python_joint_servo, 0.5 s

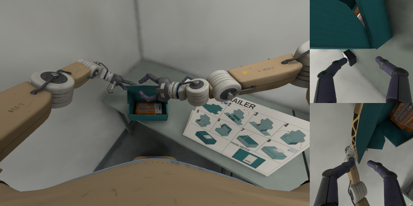R joints 94 25 -116 120 4 -32 -54, 407 59 268, 44 82 -37, -65 0 -76, 30, tips 0 -24 146, 0 22 147. L joints 76 10 -121 18 -19 72 33, 537 129 114, -4 -80 -60, 36 55 -75, 70, tips 0 44 146, 0 -43 147. Torso joints 596. Base. Head 0 55. Camera 90 1 604, 57 0 -82, 0 -100 0
right.servo_j([1.635, 0.444, -2.033, 2.099, 0.065, -0.558, -0.934])
right.gripper.move(0.030)
right.move_thumb(0.000, -0.024, 0.146)
right.move_index(0.000, 0.022, 0.147)
left.servo_j([1.319, 0.169, -2.104, 0.307, -0.337, 1.265, 0.569])
left.gripper.move(0.070)
left.move_thumb(0.000, 0.044, 0.146)
left.move_index(0.000, -0.043, 0.147)
torso.move(0.596)
base.move(0.000, 0.000, 0.000)
head.move(-0.001, 0.961)

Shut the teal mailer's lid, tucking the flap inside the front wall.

right.servo_j([1.592, 0.437, -2.048, 2.045, 0.105, -0.527, -0.984])
right.gripper.move(0.029)
right.move_thumb(0.000, -0.023, 0.146)
left.servo_j([1.263, 0.116, -2.034, 0.304, -0.261, 1.232, 0.688])
left.gripper.move(0.072)
left.move_index(0.000, -0.044, 0.147)
torso.move(0.597)
